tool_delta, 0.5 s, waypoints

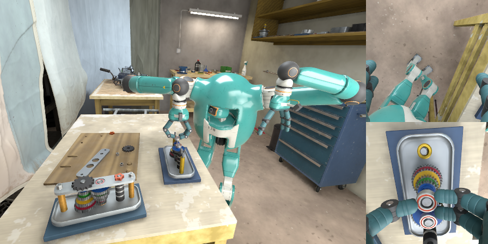R 1 384 791, 0 100 -1, 98 0 20, 19, tips 0 -20 130, 12 16 131, -12 16 131. L 394 285 727, 0 100 0, -90 0 -43, 126, tips 0 75 145, 12 -74 147, -12 -74 147. Base. Camera 503, 3 36 93, 100 -7 0

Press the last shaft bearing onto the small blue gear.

R499500501500500500499t500499500i500501500m500501500 L500500500 B500500500
